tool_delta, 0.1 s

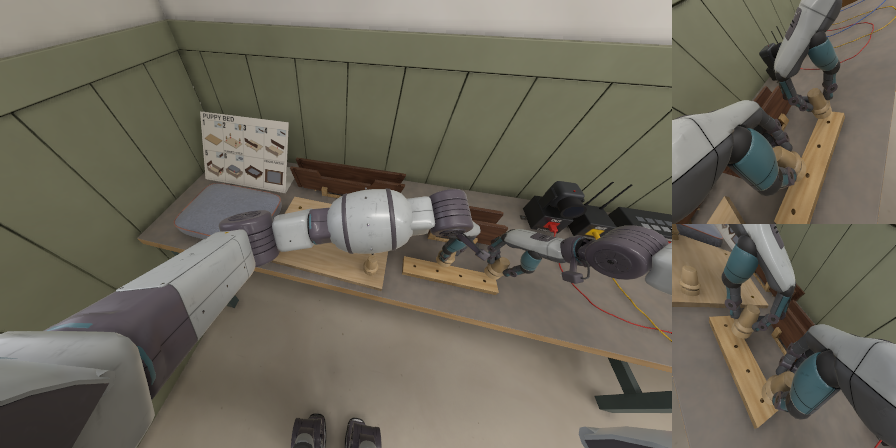R 489 582 335, 0 100 0, -35 0 94, 26, tips 21 34 153, 34 80 155, 8 80 154. L 344 573 371, 0 100 -1, -81 -1 -59, 27, tips 23 -33 153, 34 -79 155, 9 -80 154. Base. Head 5 50. Camera 1526, 0 77 64, 100 0 0

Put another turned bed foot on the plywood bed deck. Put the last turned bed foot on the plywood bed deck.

R500506463498506494485t504537487i497481494m499482493 L464495467491504497485t504464487i497519494m498519492 B500500500 E500500
